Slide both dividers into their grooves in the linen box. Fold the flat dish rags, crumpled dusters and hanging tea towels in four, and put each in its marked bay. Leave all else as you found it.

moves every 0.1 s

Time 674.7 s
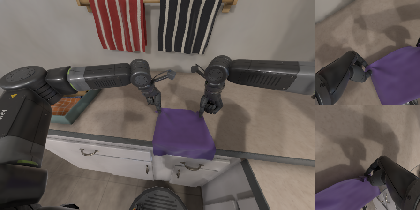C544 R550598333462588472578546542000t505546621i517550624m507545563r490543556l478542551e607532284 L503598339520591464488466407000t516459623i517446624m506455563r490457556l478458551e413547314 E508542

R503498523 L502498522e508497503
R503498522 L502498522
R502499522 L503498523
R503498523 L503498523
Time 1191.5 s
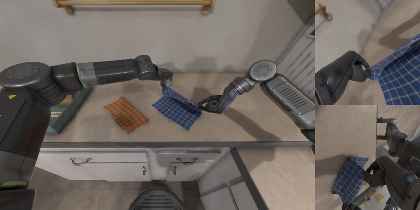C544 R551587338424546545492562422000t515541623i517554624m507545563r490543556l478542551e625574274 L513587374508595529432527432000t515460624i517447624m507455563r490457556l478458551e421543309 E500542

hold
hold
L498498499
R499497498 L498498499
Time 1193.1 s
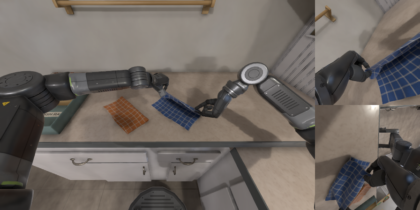C544 R547592334427555542510568428000t514541623i517554624m507545563r490543556l478542551e623574277 L509591370513593536434535434000t515460624i517447624m507455563r490457556l478458551e414548308 E500542

R492509492505494490500 L490510491503500497500
R492508492505494489500e496496507 L490511491503500497500
R492508492505493488500 L491511491503500497500
R492508492505493488500 L492511491503500497500
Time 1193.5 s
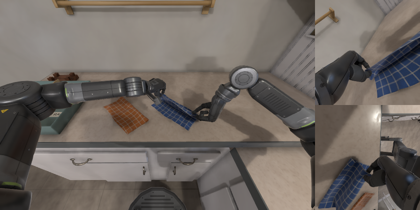C544 R544596331432562539526570434000t514541623i517554624m507545563r490543556l478542551e621574280 L505596367517591539435540435000t515460624i517447624m507455563r490457556l478458551e408554306 E500542

R493509493505494490500 L492511492503500497500
R493509493504496493500 L492512492503500497500
R494510493502498496500 L492512493
R494511493 L493513493502500498500
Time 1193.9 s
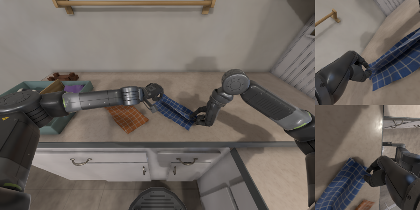C544 R542600329436566539535571439000t514541623i517554624m507545563r490543556l478542551e620574282 L503600365519589542437544436000t515460624i517447624m507455563r490457556l478458551e404561303 E500542

R496510494 L494511494
R496508495 L495509495
R498504497 L497504497
hold
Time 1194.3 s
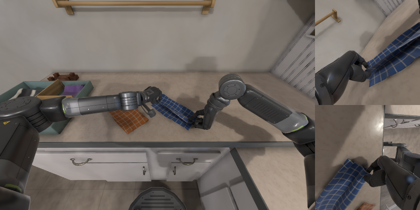C544 R541604328436566539535571439000t514541623i517554624m507545563r490543556l478542551e620576282 L502604363520588543437545437000t515460624i517447624m507455563r490457556l478458551e402565302 E500542

hold
hold
hold
hold
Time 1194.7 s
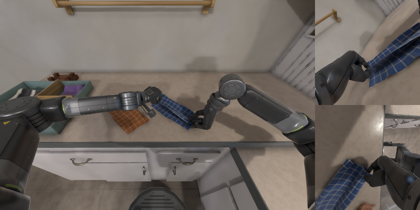C544 R541604328436566539535571439000t514541623i517554624m507545563r490543556l478542551e620576282 L502604363520588543437545437000t515460624i517447624m507455563r490457556l478458551e402565302 E500542

R501499499 L500499500
hold
hold
hold
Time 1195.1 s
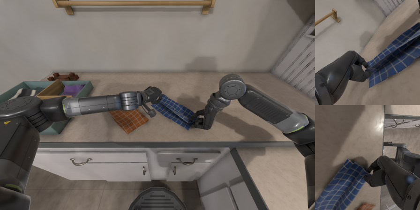C544 R541604328436566539535571439000t514541623i517554624m507545563r490543556l478542551e620576281 L502604363520588543437545437000t515460624i517447624m507455563r490457556l478458551e402565302 E500542

hold
hold
hold
hold
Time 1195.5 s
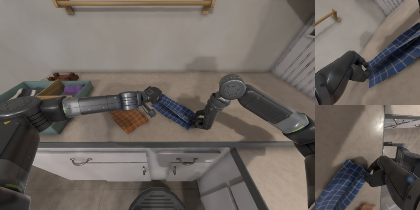C544 R541604328436566539535571439000t514541623i517554624m507545563r490543556l478542551e620576281 L502604363520588543437545437000t515460624i517447624m507455563r490457556l478458551e402565302 E500542

hold
hold
hold
hold
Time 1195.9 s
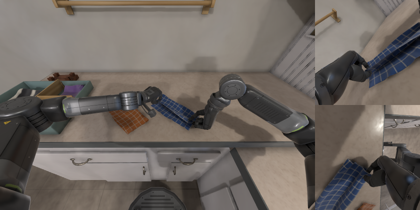C544 R541604328436566539535571439000t514541623i517554624m507545563r490543556l478542551e620576281 L502604363520588543437545437000t515460624i517447624m507455563r490457556l478458551e402565302 E500542

hold
hold
hold
hold
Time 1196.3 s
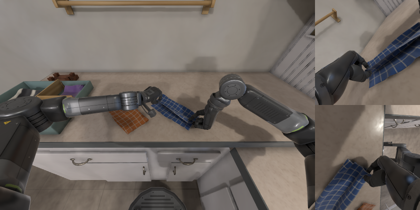C544 R541604328436566539535571439000t514541623i517554624m507545563r490543556l478542551e620576281 L502604363520588543437545437000t515460624i517447624m507455563r490457556l478458551e402565302 E500542

hold
hold
hold
hold
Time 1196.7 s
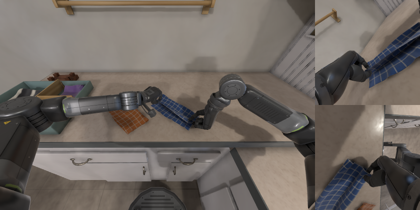C544 R541604328436566539535571439000t514541623i517554624m507545563r490543556l478542551e620576281 L502604363520588543437545437000t515460624i517447624m507455563r490457556l478458551e402565302 E500542

hold
hold
hold
hold
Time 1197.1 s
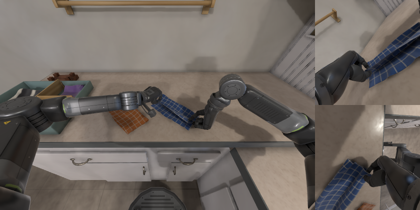C544 R541604328436566539535571439000t514541623i517554624m507545563r490543556l478542551e620576281 L502604363520588543437545437000t515460624i517447624m507455563r490457556l478458551e402565302 E500542

hold
hold
hold
hold
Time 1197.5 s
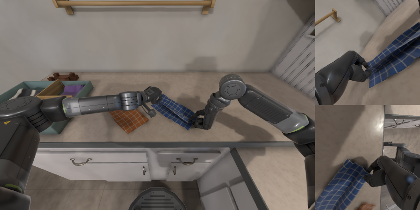C544 R541604328436566539535571439000t514541623i517554624m507545563r490543556l478542551e620576281 L502604363520588543437545437000t515460624i517447624m507455563r490457556l478458551e402565302 E500542

hold
hold
hold
hold
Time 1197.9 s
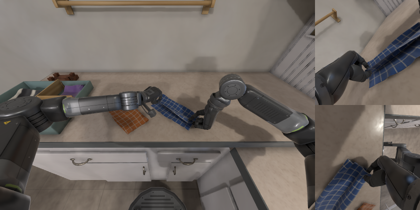C544 R541604328436566539535571439000t514541623i517554624m507545563r490543556l478542551e620576281 L502604363520588543437545437000t515460624i517447624m507455563r490457556l478458551e402565302 E500542

hold
hold
hold
hold
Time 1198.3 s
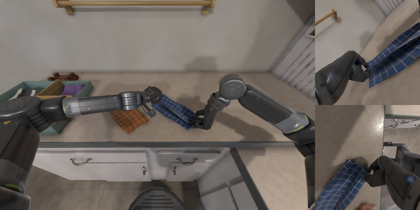C544 R541604328436566539535571439000t514541623i517554624m507545563r490543556l478542551e620576281 L502604363520588543437545437000t515460624i517447624m507455563r490457556l478458551e402565302 E500542

hold
hold
hold
hold
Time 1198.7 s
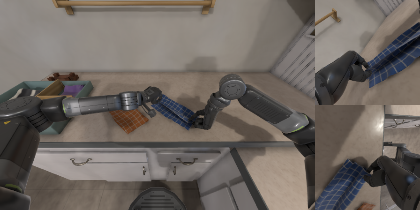C544 R541604328436566539535571439000t514541623i517554624m507545563r490543556l478542551e620576281 L502604363520588543437545437000t515460624i517447624m507455563r490457556l478458551e402565302 E500542

hold
hold
hold
hold
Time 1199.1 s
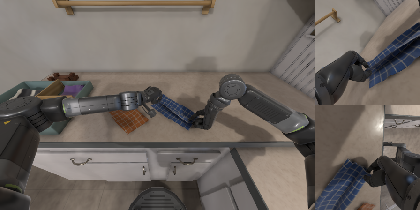C544 R541604328436566539535571439000t514541623i517554624m507545563r490543556l478542551e620576281 L502604363520588543437545437000t515460624i517447624m507455563r490457556l478458551e402565302 E500542

hold
hold
hold
hold
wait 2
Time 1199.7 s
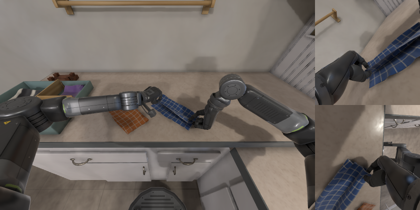C544 R541604328436566539535571439000t514541623i517554624m507545563r490543556l478542551e620576281 L502604363520588543437545437000t515460624i517447624m507455563r490457556l478458551e402565302 E500542

hold
hold
hold
hold
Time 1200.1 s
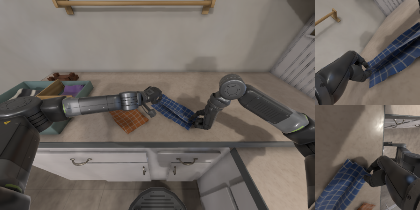C544 R541604328436566539535571439000t514541623i517554624m507545563r490543556l478542551e620576281 L502604363520588543437545437000t515460624i517447624m507455563r490457556l478458551e402565302 E500542

hold
hold
R500499500 L500500500
R501500501 L500501500e503497502
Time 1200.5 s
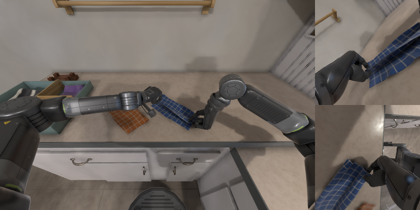C544 R541604328436566539535571439000t514541623i517554624m507545563r490543556l478542551e620576281 L502604363520588543437545437000t515460624i517447624m507455563r490457556l478458551e402565302 E500542

R502500502 L501502500e502497502
R502500502 L501501500500500501500e503499502
R502500502 L501502500499500501500e503500502
R502500502 L500501500
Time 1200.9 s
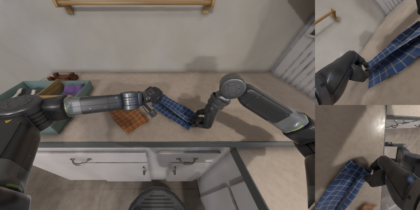C544 R542604329436566539535571439000t514541623i517554624m507545563r490543556l478542551e620576281 L503605364520588542437544437000t515460624i517447624m507455563r490457556l478458551e403564303 E500542

L500501500
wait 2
R500499499
hold
Rt503517493i503484493 Li501512495
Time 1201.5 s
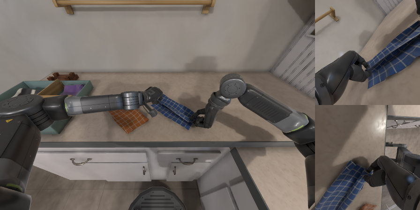C544 R543604330436566539535571439000t514541623i517554624m507545563r490543556l478542551e620576281 L503605364519589542437544436000t515460624i517447624m507455563r490457556l478458551e403564303 E500542

Ri503483493
Rt502515494i502485494m500500501r500500501l500500501 Lt501487495i501510496m500500501r500501501
Rt501508497i499492497m500499505r500499502l501498502 Lt501493498i501505499m500502503r500502503l500500502
Rt500497500i498503500m500499509r500499505l501499504 Lt500504500i499496501m500500506r500501505l501503505
